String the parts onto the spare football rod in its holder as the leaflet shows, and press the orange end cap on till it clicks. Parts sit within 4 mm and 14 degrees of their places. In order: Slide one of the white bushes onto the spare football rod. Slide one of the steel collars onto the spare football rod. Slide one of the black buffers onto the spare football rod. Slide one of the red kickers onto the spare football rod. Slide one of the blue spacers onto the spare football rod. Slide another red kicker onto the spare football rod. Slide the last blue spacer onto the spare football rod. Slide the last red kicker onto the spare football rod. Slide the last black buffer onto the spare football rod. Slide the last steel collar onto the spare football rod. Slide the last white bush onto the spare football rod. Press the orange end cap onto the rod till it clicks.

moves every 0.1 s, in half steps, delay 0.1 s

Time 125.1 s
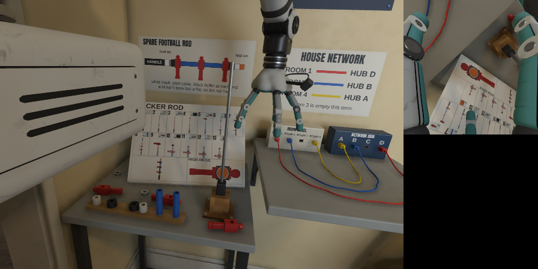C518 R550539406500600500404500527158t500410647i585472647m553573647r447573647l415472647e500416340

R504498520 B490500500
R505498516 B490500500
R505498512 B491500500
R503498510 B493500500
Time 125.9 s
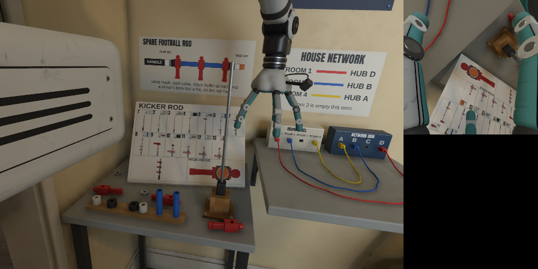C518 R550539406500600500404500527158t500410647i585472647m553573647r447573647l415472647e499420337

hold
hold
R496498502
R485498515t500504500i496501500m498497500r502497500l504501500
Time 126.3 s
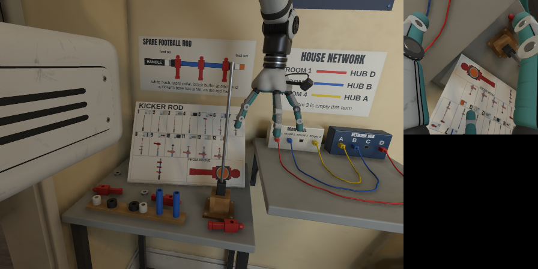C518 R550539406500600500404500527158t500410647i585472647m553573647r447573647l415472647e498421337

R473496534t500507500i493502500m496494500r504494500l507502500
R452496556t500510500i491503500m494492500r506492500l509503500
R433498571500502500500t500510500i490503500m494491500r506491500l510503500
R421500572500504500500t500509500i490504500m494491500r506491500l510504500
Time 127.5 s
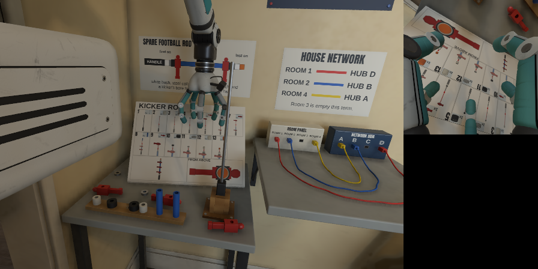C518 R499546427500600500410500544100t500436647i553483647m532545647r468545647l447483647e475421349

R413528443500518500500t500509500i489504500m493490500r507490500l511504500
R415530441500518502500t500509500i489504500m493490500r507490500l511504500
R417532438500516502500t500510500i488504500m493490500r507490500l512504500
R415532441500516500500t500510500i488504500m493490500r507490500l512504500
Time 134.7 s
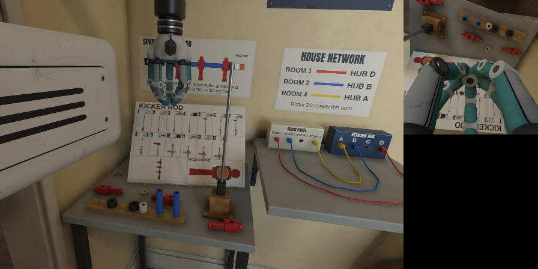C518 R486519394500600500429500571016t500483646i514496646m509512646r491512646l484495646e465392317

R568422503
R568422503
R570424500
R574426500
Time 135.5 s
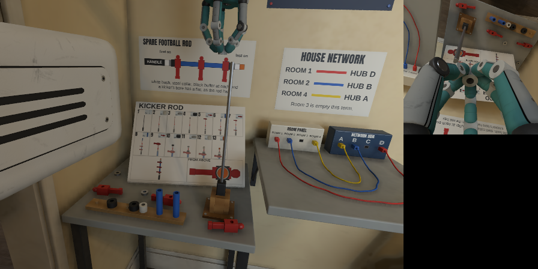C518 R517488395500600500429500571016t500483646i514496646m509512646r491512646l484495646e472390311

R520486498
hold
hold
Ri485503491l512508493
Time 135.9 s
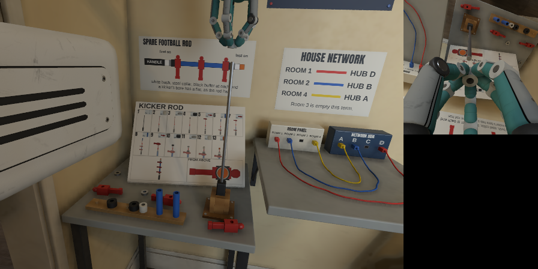C518 R519487395500600500429500571016t500483646i514496646m509512646r491512646l484495646e473390311

hold
R502504494
R505514488
R507524483
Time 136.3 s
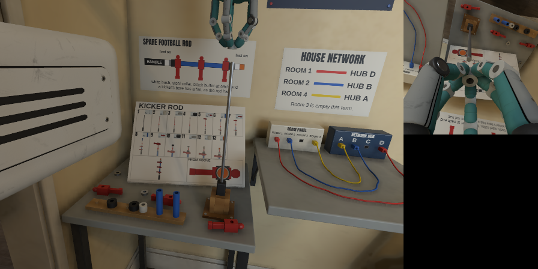C518 R520488394500600500429500571016t500483646i514495646m509512646r491512646l484495646e473390311

R505530486
R503526492
R500518496
R500512496
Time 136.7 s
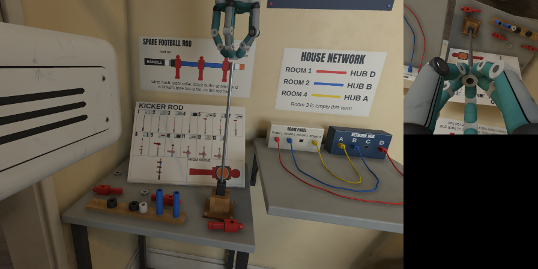C518 R520494393500600500429500571016t500483646i514495646m509512646r491512646l483495646e474391312

R500508496
R500506498
hold
hold
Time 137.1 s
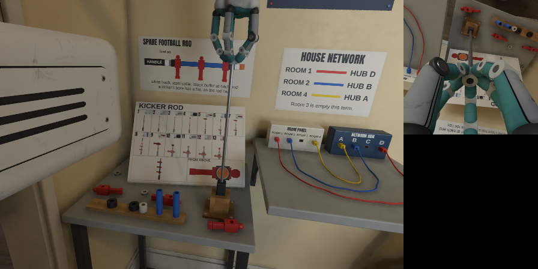C518 R520496393500600500429500571016t500483646i514495646m509512646r491512646l483495646e474391312

hold
R502512498
R502528498i485504491l513506492
R500542496
R500552496
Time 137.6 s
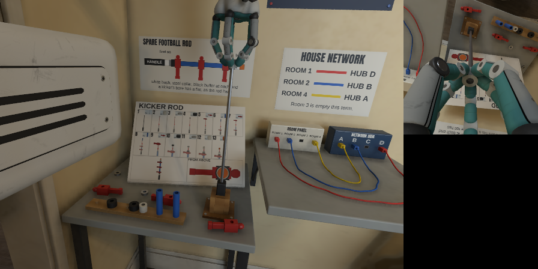C518 R521500393500600500429500571016t500483646i514495646m509512646r491512646l484495646e475392314

R500556498
R500554498
R500544496
R500530496
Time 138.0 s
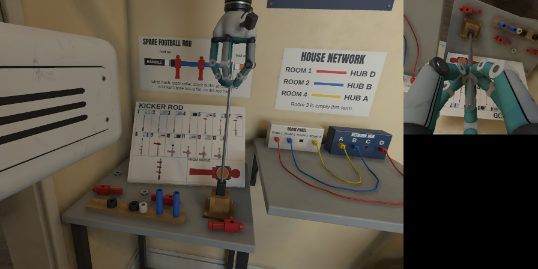C518 R520513393500600500429500571016t500483646i514496646m509512646r491512646l484495646e478395319

R500514498
hold
hold
hold
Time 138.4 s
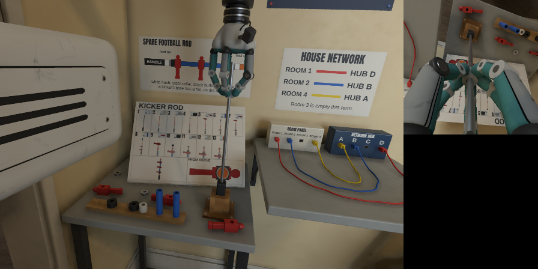C518 R520516393500600500429500571016t500483646i514496646m509512646r491512646l484495646e478396320

R502496498t500505497i492502496m495494496r504494496l507503496
R502494498t500499500i499500500m500499500r500499500l501500500
R500492496i501500500m500501500r500501500l499500500
R500488496m500501500r500501500
R500474498t500500499i501500499m500501499r500501499l499500499
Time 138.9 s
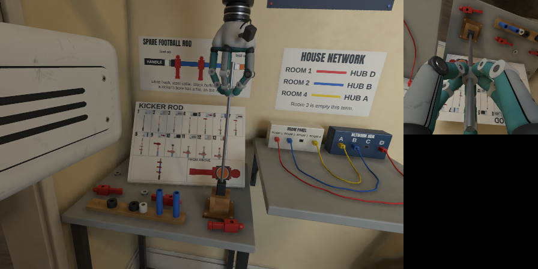C518 R520515392500600500429500571019t500482646i516495647m510514647r490514647l482494646e478395319

R500454498t500499499m501501499r499501499
R500426498t500495500i505498500m503504500r497504500l495499500
R500408498t500492501i508497500m505507500r495507500l493498501
R500412498t500494501m504506500r496505500l494498501
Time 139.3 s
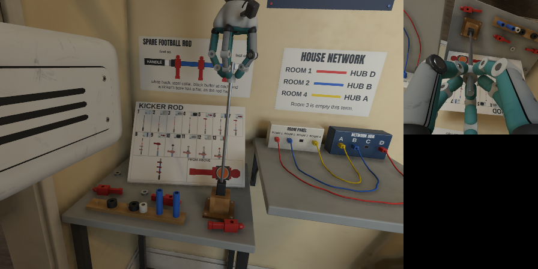C518 R520500392500600500429500571027t500477646i519494646m512517646r487517646l479493646e475391313

R494430498l497499500
R472460502498506500500l499500500
R448488508498510500500
R427518512500512500500
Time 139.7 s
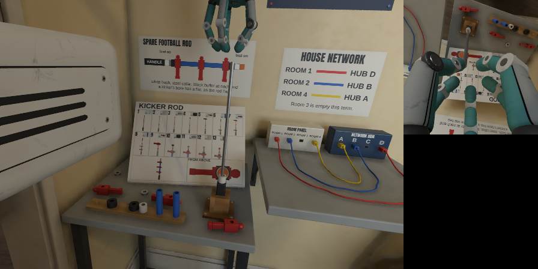C518 R514490394500600499432501573035t500474646i524492646m515521646r485520646l476492646e471389310

R417542513500516500500
R423562512500516500500
R435576513502516502500
R445586512502514502500
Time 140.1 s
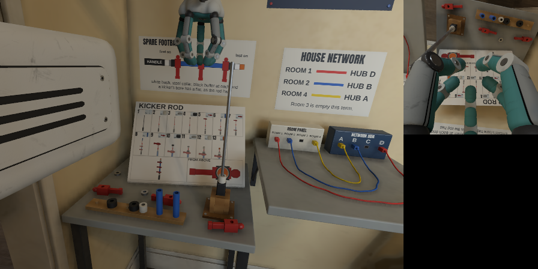C518 R497503397500600500441501581035t500474646i524492646m515521646r485520646l476492646e467390314

R451588512500514500500
R453590512500514500500
R455592512502514500500
R459594511502514502500
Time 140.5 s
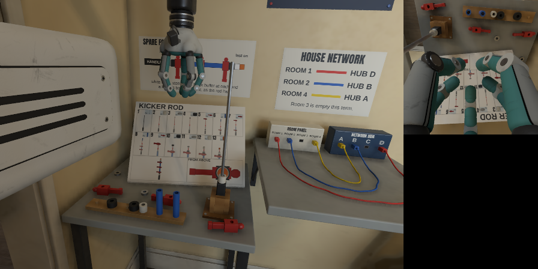C518 R486524401501600499451501587035t500474646i524492646m515521646r485520646l476492646e467396325

R461594511502512502500
R461594511502512500500
R461592511502512500500
R461592511502510500500
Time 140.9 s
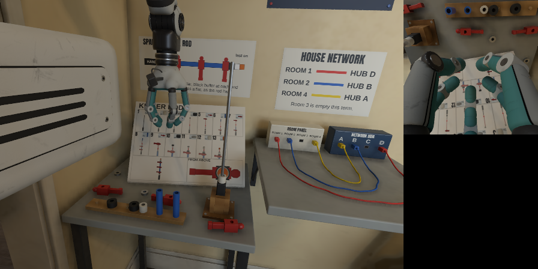C518 R477546404500600499459501591035t500474646i524492646m515521646r485520646l476492646e465406338

R459594511502508500500
R459594511500506500500
R461592509500506502500
R461590511502504502500
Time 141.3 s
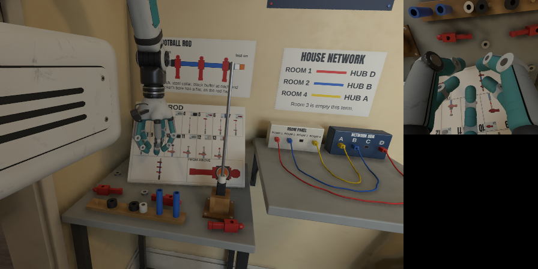C518 R468568407500600499465501594035t500474646i524492646m515521646r485520646l476492646e462420351

R463586511502502500500
R468568507
R480544504
R492518501
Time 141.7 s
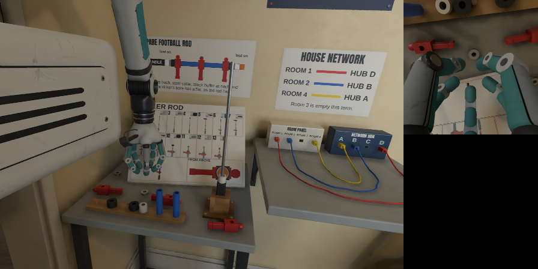C518 R461583409501600499465501594035t500474646i524492646m515521646r485520646l476492646e458432358

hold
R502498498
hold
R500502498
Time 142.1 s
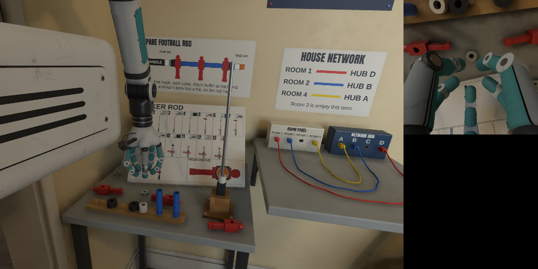C518 R460584409500600500465500594035t500474646i524492646m515521646r485520646l476492646e458433359

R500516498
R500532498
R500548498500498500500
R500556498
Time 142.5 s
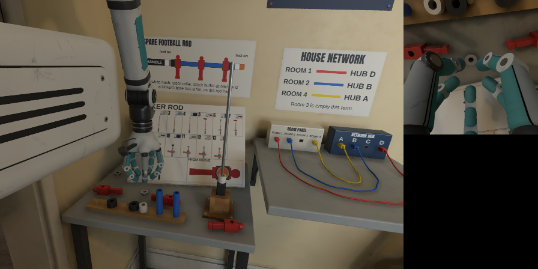C518 R460591409500600499465501594035t500474646i524492646m515521646r485520646l476492646e458438361

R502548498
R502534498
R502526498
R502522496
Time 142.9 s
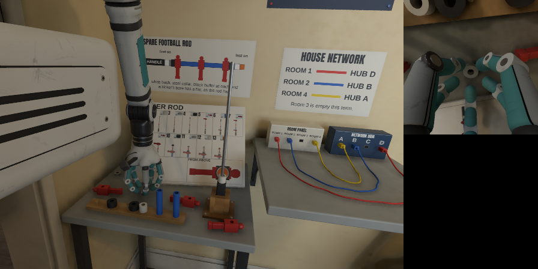C518 R460600409500600499465501594035t500474646i524492646m515521646r485520646l476492646e458446364

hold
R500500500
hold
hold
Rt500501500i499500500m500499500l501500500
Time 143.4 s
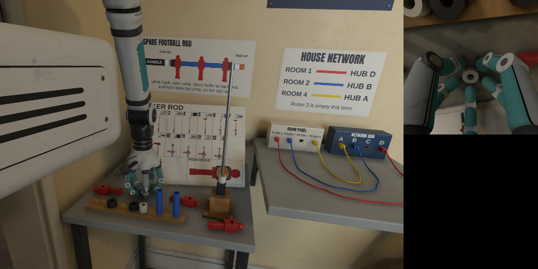C518 R460602409500600499465501594035t500474646i524492646m515521646r485520646l476492646e458448364

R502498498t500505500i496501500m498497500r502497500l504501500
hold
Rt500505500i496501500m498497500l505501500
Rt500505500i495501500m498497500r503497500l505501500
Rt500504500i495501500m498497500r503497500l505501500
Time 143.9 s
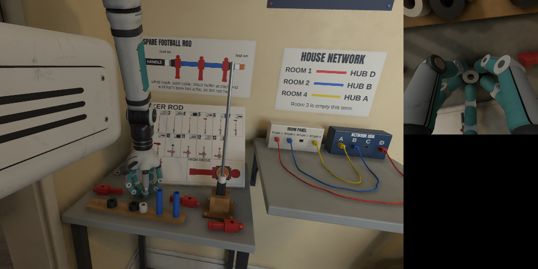C518 R460602409500600499465501594026t500480646i520493647m513518646r487517646l480493647e458448364

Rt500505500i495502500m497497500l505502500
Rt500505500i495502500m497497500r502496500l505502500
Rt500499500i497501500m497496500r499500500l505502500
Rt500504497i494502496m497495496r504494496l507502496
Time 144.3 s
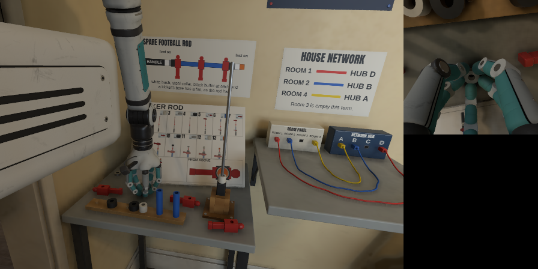C518 R460602409500600499465501594021t500483647i516495648m511516647r488516647l484495648e458447364

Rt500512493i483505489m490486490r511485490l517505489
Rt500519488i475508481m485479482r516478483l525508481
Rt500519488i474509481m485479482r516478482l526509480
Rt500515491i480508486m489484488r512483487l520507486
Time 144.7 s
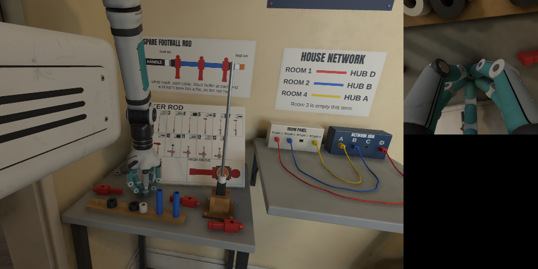C518 R460601409501600500465500594010t500489644i512494645m508512644r492511644l488496644e458447364

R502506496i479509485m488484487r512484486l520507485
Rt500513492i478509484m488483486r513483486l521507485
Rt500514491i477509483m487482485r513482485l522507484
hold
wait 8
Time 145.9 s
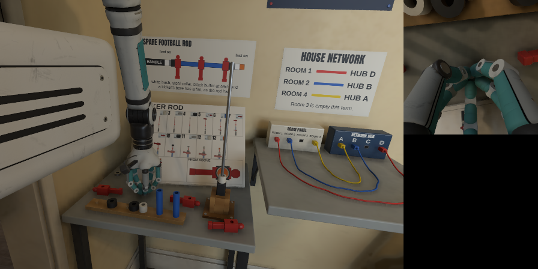C518 R460601409501600500465501594010t500489644i513494645m508512644r491511644l488496645e458447364

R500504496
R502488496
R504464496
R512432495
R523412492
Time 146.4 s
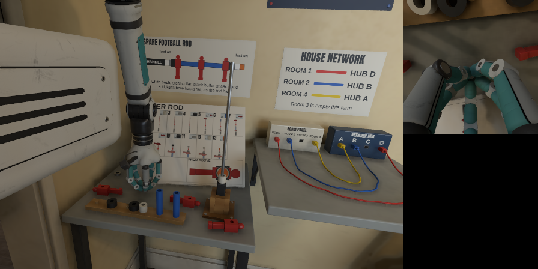C518 R461594409501600500465501594010t500489644i512494645m508512644r491511644l488496645e459440362

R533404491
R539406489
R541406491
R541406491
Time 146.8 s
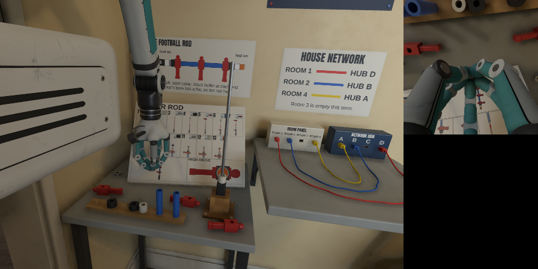C518 R470570407500600500465500594010t500489644i512494645m508512644r491511644l488496645e463423353

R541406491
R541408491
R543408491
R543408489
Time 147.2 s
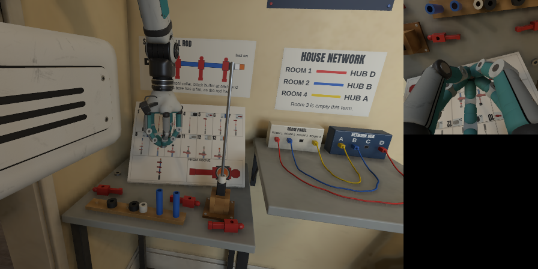C518 R478552405500600500465500594010t500489644i512494645m508512644r491511644l488496645e467410342

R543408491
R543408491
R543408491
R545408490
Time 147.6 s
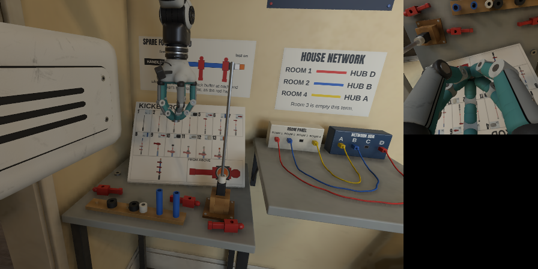C518 R488531404500600500465500594010t500489644i512494645m508512644r491511644l488496645e468400330

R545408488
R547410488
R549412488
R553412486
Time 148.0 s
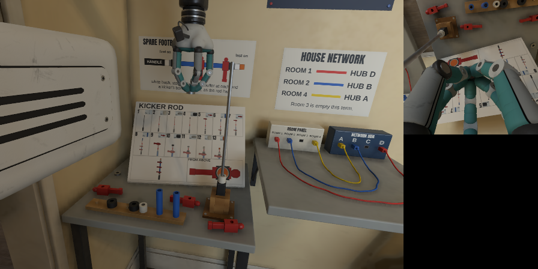C518 R498511402500600500465500593010t500489644i512494645m508512644r491511644l488496645e469394320

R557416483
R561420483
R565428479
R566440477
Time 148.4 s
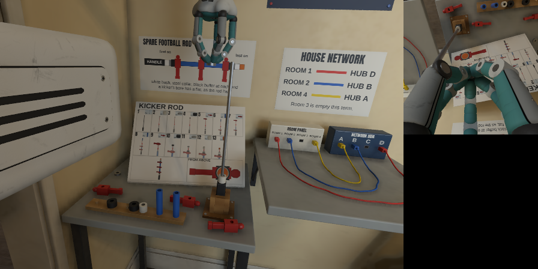C518 R512494398500600500465500594010t500489644i512494645m508512644r491511644l488496645e471391313

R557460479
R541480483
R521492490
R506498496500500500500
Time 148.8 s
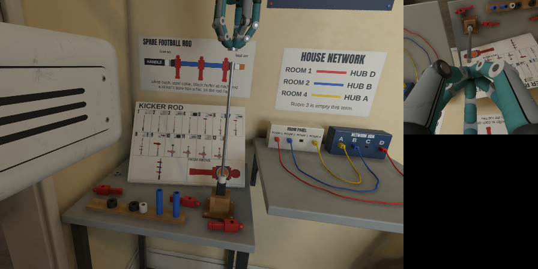C518 R521488395500600500465500593010t500489644i512494645m508512644r491511644l488496645e473390311

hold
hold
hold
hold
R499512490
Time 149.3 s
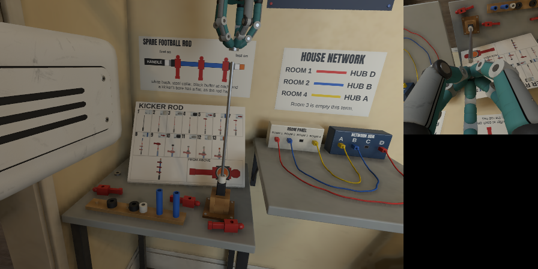C518 R521488395500600500465500594010t500489644i512494645m508512644r491511644l488496645e473390311

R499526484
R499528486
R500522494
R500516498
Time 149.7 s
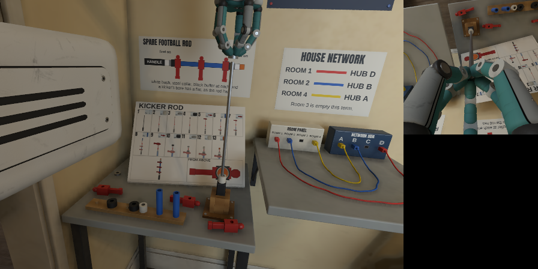C518 R521494393500600500465500594010t500489644i512494645m508512644r491511644l488496645e474391312

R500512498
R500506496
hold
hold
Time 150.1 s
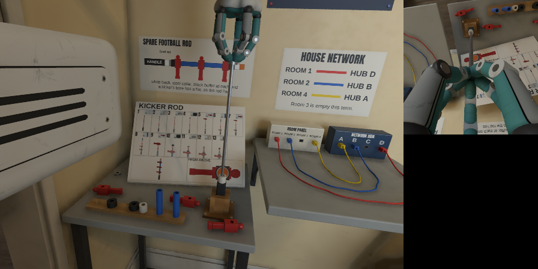C518 R521496392500600500465500594010t500489644i512494645m508512644r491511644l488496645e474391312

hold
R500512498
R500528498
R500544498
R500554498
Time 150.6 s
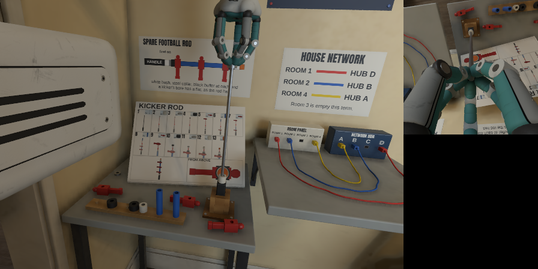C518 R521500393500600500465500594010t500489644i512494645m508512644r491511644l488496645e475392314

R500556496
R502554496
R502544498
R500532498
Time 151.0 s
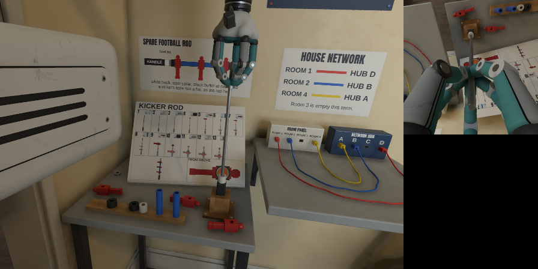C518 R521513393500600499465500594010t500489644i512494645m508512644r491511644l488496645e478395319

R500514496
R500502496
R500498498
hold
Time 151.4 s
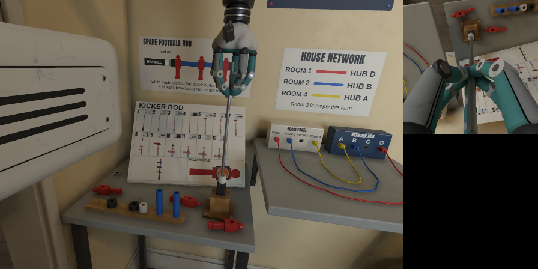C518 R521516392500600500465500594010t500489644i512494645m508512644r491511644l488496645e478396320

Rt500513491i478509483
R500496498t500506494i486506489m492488490r509489490l514505489
R500494498t500493500i502501498m501501499r500502498l498500498
R500492498t500483503i514497502m508511503r493511502l486496502
R500490496t500483504i516497503m509513503r491513503l483496503
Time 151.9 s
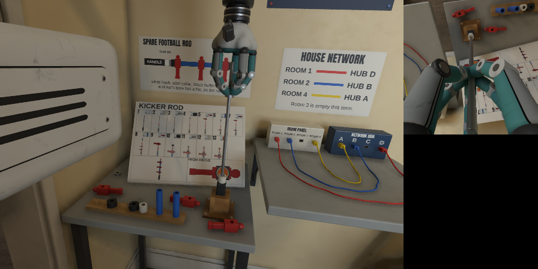C518 R521515393500600500465500594012t500486643i513494644m508512643r491511643l487495644e478396319

R500476496m509512503l485495503
R502456498i507498501m504505501r496506502l493498501
R502428498i502499500
R500410498
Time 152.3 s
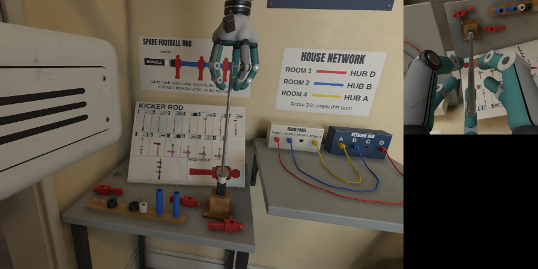C518 R521508393500600500465500594042t500471647i528491647m517524646r483523647l472491647e476393315

R498412498
R494426498
R476452498
R450476498
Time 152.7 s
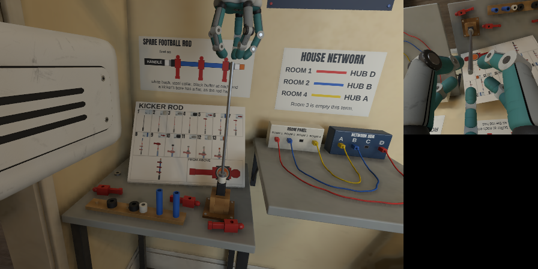C518 R519491393500600500465500594042t500471647i528491647m517524647r483524647l472491647e472389310

R426500498
R412520499
R413542497
R423560494
